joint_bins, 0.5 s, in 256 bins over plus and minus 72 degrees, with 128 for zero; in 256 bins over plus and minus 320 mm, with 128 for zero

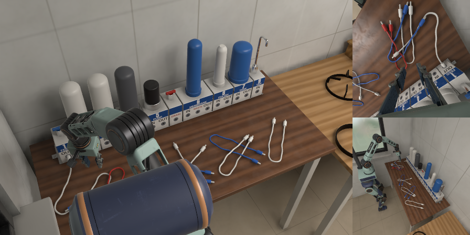R joints -17 35 6 95 -18 43 63, 567 165 159, 17 -9 -98, 48 88 0, 36. Torso joints 407. Base. Camera -308 193 1298, 62 -27 -74, -40 -92 -1

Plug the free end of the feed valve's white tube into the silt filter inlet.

107 135 105 131 133 130 192 67 128 128 128 128
